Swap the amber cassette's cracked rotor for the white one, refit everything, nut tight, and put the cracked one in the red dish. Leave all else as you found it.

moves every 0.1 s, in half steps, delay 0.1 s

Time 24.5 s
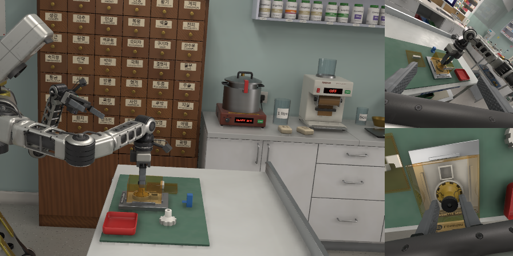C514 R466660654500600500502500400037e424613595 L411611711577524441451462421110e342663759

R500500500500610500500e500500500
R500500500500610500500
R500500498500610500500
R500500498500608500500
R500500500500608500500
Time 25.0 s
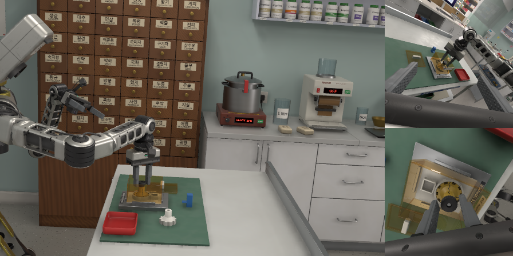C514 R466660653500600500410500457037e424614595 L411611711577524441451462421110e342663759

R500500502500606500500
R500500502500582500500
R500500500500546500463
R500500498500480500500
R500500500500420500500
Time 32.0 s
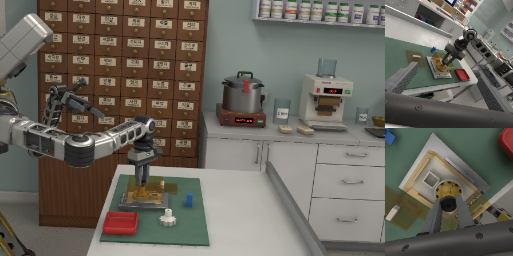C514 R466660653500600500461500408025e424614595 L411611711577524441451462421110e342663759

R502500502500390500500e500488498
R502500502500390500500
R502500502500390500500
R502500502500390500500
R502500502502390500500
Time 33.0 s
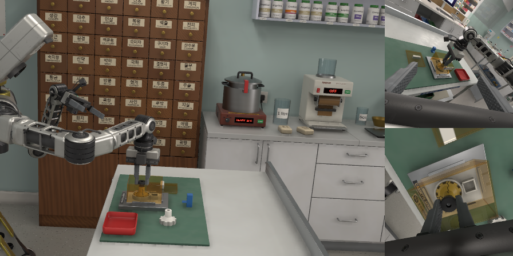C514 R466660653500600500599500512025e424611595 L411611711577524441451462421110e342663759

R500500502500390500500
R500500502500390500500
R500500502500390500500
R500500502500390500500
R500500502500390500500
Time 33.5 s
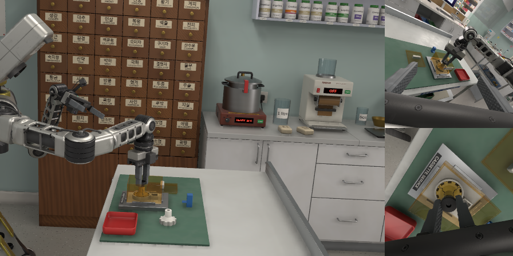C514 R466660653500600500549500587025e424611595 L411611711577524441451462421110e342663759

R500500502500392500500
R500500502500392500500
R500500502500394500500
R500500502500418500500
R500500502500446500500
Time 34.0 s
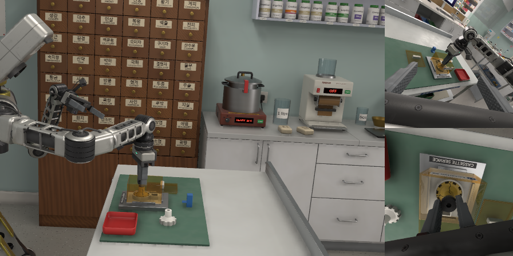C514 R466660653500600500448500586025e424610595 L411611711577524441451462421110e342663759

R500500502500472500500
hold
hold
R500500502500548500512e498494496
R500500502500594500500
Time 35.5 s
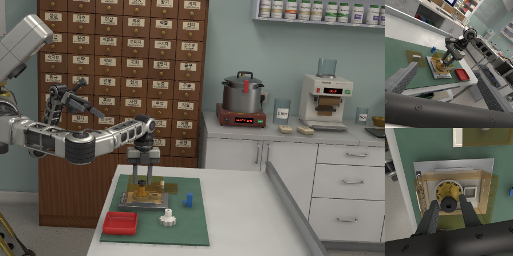C514 R466660653500600500600500501037e424612595 L411611711577524441451462421110e343663759

R500500500500610500500
R500500500500610500500e498494496
R500500500500608500500
R500500500500608500500
R500500500500610500500
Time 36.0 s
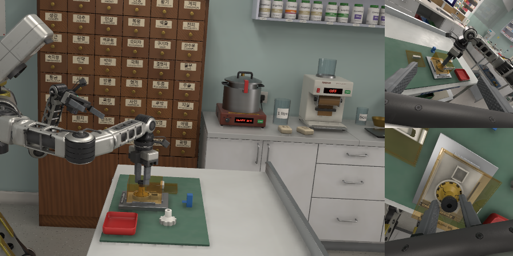C514 R466660653500600500552500415037e424611595 L411611711577524441451462421110e343663759

R500500500500610500500
R500500500500610500500
R500500500500610500500
R500500500500610500500
R500500500500608500500
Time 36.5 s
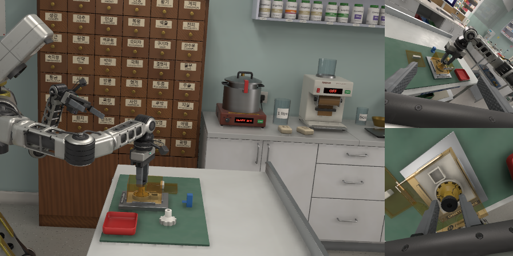C514 R466660653500600500452500412037e424613595 L411611711577524441451462421110e343663759

R500500500500608500500
R500500500500610502500
R500500500500610502500
R500500500500604500500
R500500500500582500500
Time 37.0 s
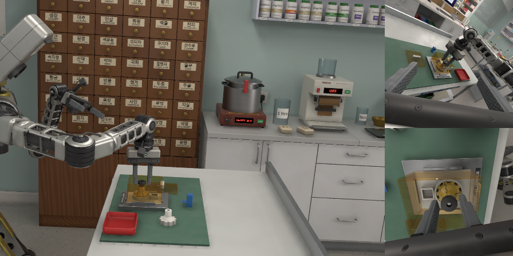C514 R466660653500600500401500486037e424614595 L411611711577524441451462421110e343663759

R500500500500546500463
R500500500500480500500
R500500500500420500500
R500500500500396500500
R500500500500390500500
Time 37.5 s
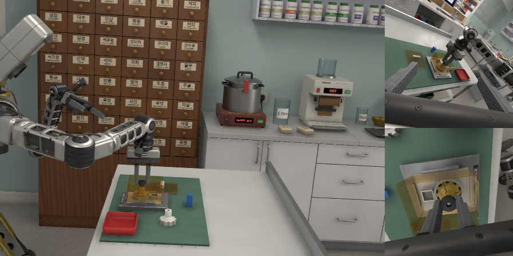C514 R466659653500600500406500467025e424614595 L411611711577524441451462421110e343663759

R502500500500390500500
R502500500500390500500
R502500500500390498500e502488500
R502500500500390498500
R502500500500390498500
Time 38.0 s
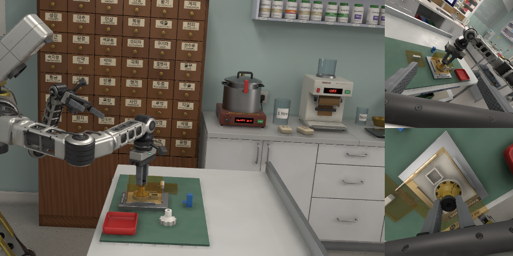C514 R465659653500600500482500402025e424612595 L411611711577524441451462421110e343663759

R502500502500390498500
R502500502500392500500
R502500502502390500500
R502500502502390498500
R502500502502390498500
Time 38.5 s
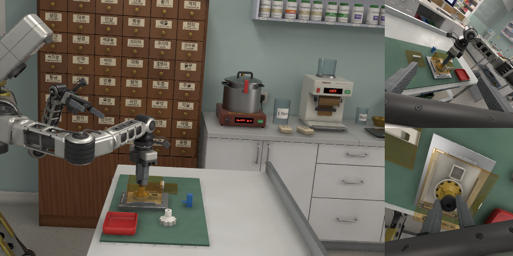C514 R466659653500600500576500434025e424612595 L411611711577524441451462421110e343663759

R502500502500390500500
R502500502500390500500
R502500504502390500500
R500500502502394500500
R500500502500410500500
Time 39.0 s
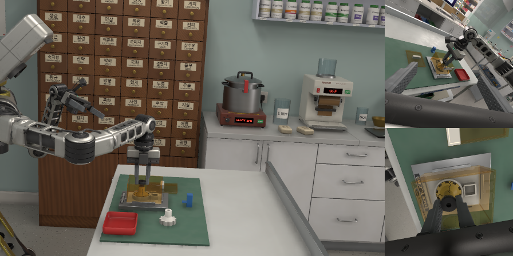C514 R466659653500600500595500531025e424611595 L411611711577524441451462421110e343663759

R500500502500432500500
R500500502500462500500
R500500502502486500500
hold
hold
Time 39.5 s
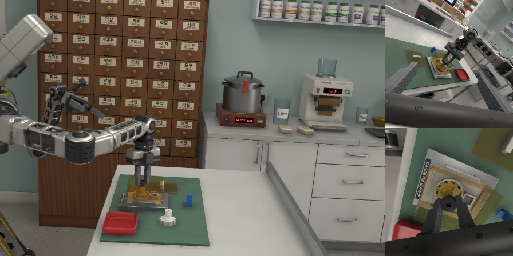C514 R466659653500600500579500561025e424611595 L411611711577524441451462421110e343663759

hold
R500496502
R500494502
R500492502
R500492502
hold
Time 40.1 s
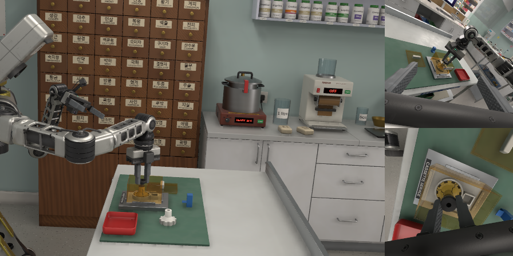C514 R466658653500600500580500561025e424611595 L411611711577524441451462421110e343663759

R500496502
hold
hold
R500466504500512500500
R497436510500526500500
R490442529500534500500
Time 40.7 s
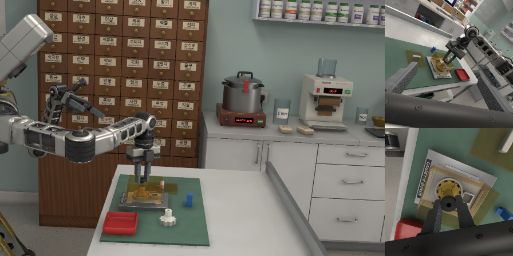C514 R466653654500600500583500555025e425608596 L411611711577524441451462421110e343663759

R485464549500536500500
R480482569500538500500e515486547
R475494581500538500500
R473500587500536500500
R475502587500538500500
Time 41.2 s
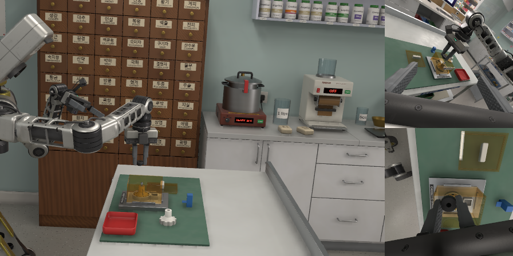C514 R460646671500600500597500523025e429605610 L411611711577524441451462421110e342663759

R477510577500538500500
R480524567502538500500
R485544549502538500500
R492558532500538500500
R497574516500538500500
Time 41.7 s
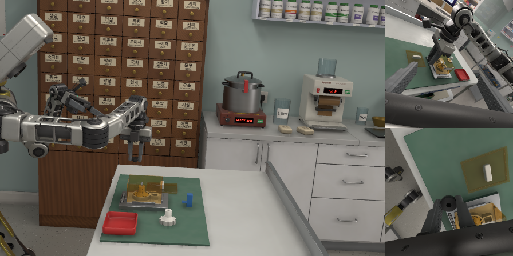C514 R455653689500600500599500487025e430609623 L411611711577524441451462421110e342663759

R498584506500536500500
R500584500500534500500
R500572500500528500500
R500550500502516498500
R500532500
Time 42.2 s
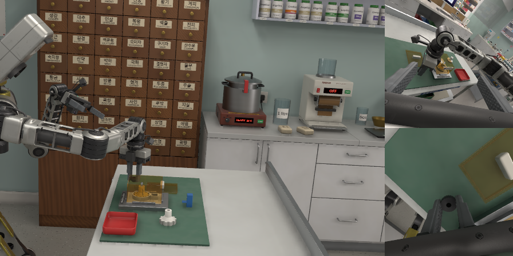C514 R455672690500600500591500459025e429617623 L411611711577524441451462421110e342663759

R500516498500500500500
hold
hold
R500500500500500500517
hold
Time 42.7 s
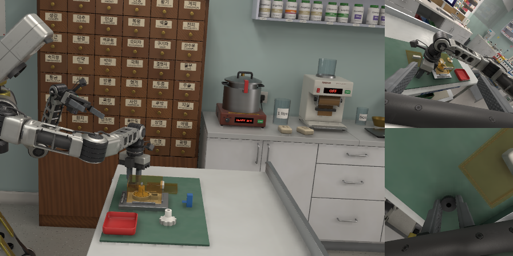C514 R455676690500600501590500457027e428619623 L411611711577524441451462421110e342663759

hold
hold
R500500500
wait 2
R500470500500502500500
R502438500502508498500
R502424502504520492500
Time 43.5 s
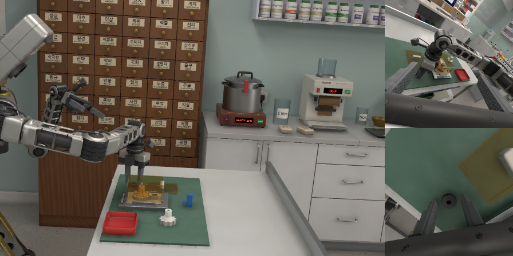C514 R455670690501600501589500455042e429617622 L411611711577524441451462421110e342663759

R502426500507528490500
R504432496507532490500
R507440488507534490500
R510452475509534488500
R512466463509534488497
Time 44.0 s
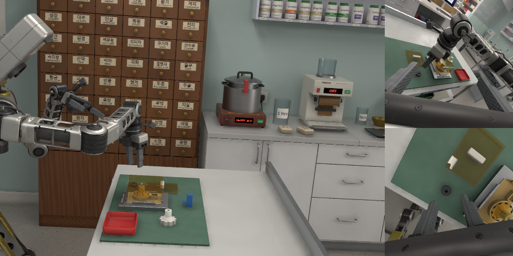C514 R456653689511599506574496432042e429611618 L411611711577524441451462421110e342663759

R517478451507534488500
R518488441507534490500
R520496433507534490500
R520500429507534488500
R520500431509532488500
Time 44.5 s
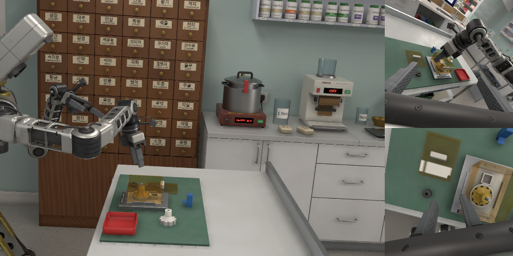C514 R461649671525596507544495410039e426610600 L411611711577524441451462421110e342663759

R520500433509532488500
R518502439507534488500
R515506449507534490500
R512522459506528492500
R510534469504520492500
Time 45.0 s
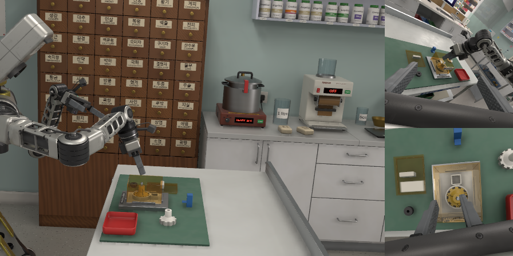C514 R466651656537593505515500401039e420611586 L411611711577524441451462421110e342663759

R505526484502512496500
hold
hold
R500500498
R500504498
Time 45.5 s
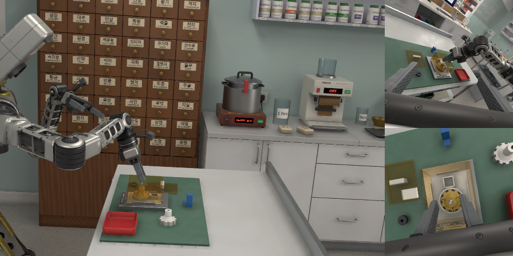C514 R467654653539592504509500400039e419612585 L411611711577524441451462421110e342663759

R500528500
R500550500
R500550500
R500536500
R500518500
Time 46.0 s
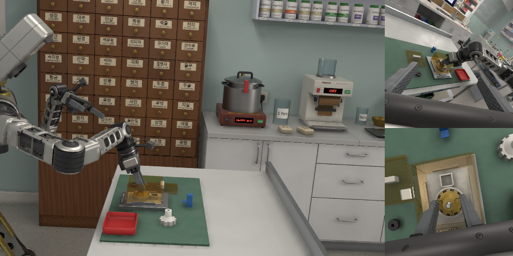C514 R467664653538592504509500400039e418616584 L411611711577524441451462421110e342663759

R500506502
hold
hold
R500500500500500500477
hold
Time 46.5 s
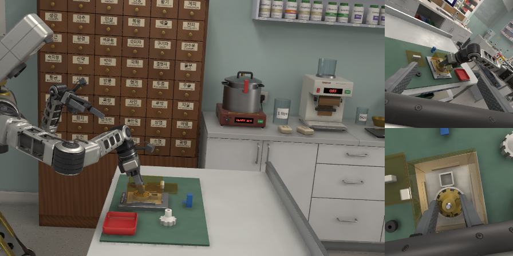C514 R467665654538592504509500400028e418616585 L411611711577524441451462421110e342663759

hold
R500500500
R500496500e502490500
R500476500500500500494
R500454500
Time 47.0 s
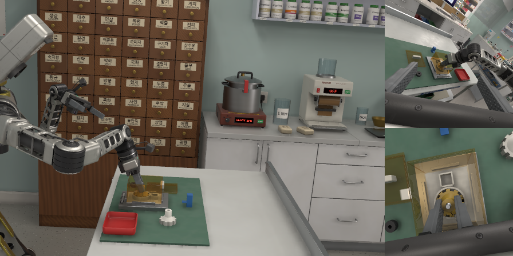C514 R467664653538592504509500400021e418616585 L411612711577524441451462421110e342663759

R500444500
R500442500
R500438500
R498436492500502500500
R491452457500508500500
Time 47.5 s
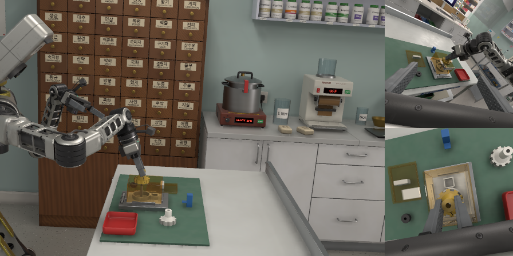C514 R466647653539592504509500400021e419609585 L411611711577524441451462421110e343663759

R481472421500512500500
R476488400500512500500
R476498398500512500500
R478500399500512500500
R478500399498512502500
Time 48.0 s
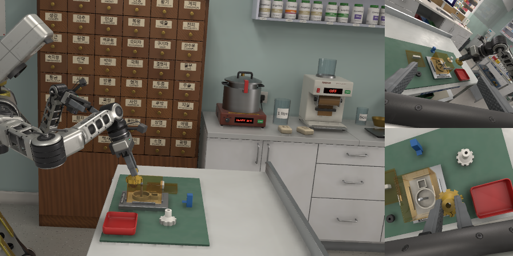C514 R461643627539592500497501400021e404607566 L411611711577524441451462422110e343663759

R476504398500514502500
R478512403500514500500
R481540421500514500500
R487566445500514500500
R494574472498510500500
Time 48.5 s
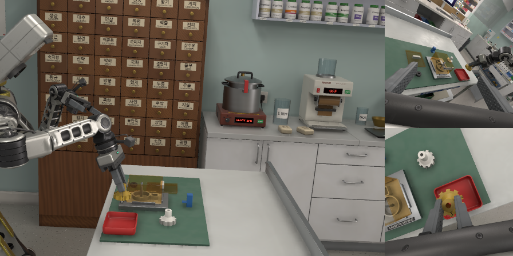C514 R455651604538592495484501401021e385603554 L411611711577524441451462421110e343663759

R499564490498508500500
R500538500
hold
R500500500
hold
hold
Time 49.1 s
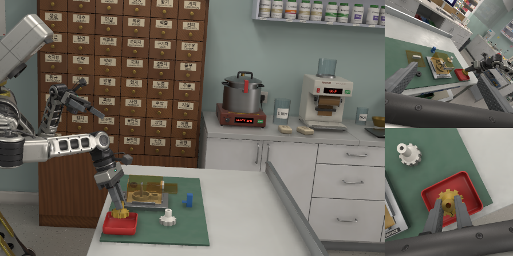C514 R455660603538592492481500402021e385604554 L411611711577524441451462421110e343663759

hold
R502524498
R504546496502500500500
R502544498
R500530500
R500514500
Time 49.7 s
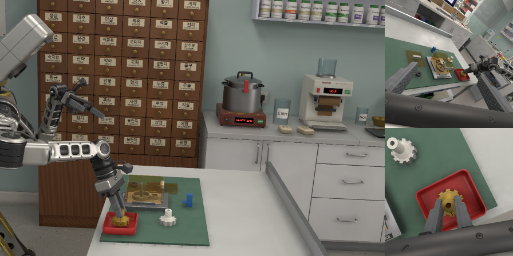C514 R456668603538592493481501402021e386604555 L411611711577524441451462421110e343663759

R500504500
hold
hold
R500500500500500500519
hold
hold
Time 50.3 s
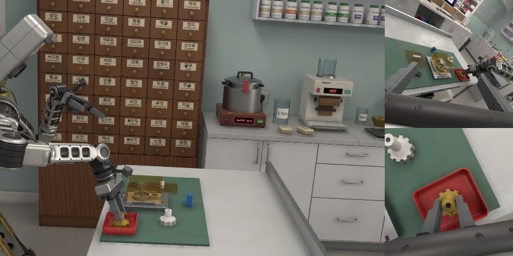C514 R455669603538592493481501402040e386604555 L411611711577524441451462421110e343663759

hold
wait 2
R500464500500498500500
R506432502500496500500
R537438514498494498500
R574460528498492496500
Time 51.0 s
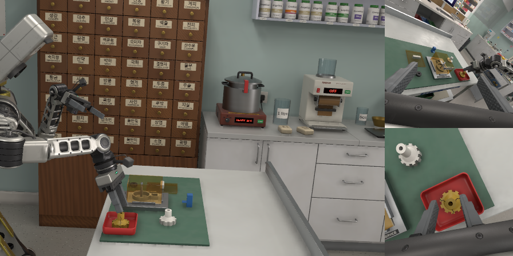C514 R457660603539592494483501401040e385604554 L411611711577524441451462421110e343663759

R596482536500490496500
R600494536500490496500e575516549
R600500538498490496500e571512554
R598502536498490496500e567510558
R575518526498492496500e547516547
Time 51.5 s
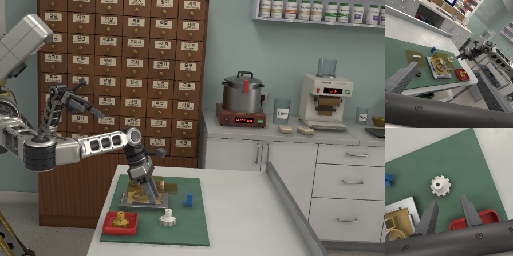C514 R486657614542591497493500400040e407609569 L411611711577524441451462421110e342663759

R549530517e526512530
R524524507500498496500e513508515
hold
hold
hold
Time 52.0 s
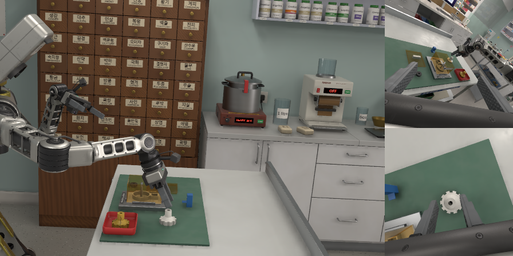C514 R492661616544590498495500400040e411611573 L411611711577524441451462421110e343663759

R500524500
R500548500
R500548500
R500532500
R500516500
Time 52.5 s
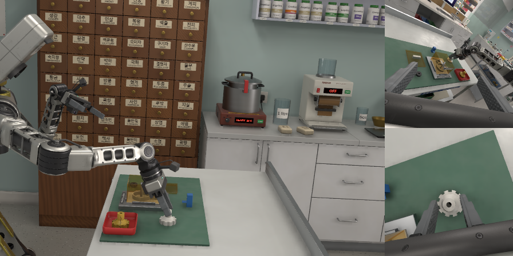C514 R492670616544590498495500400040e411614574 L411611711577524441451462421110e343663759

hold
hold
hold
R500500500500500500476
hold
hold
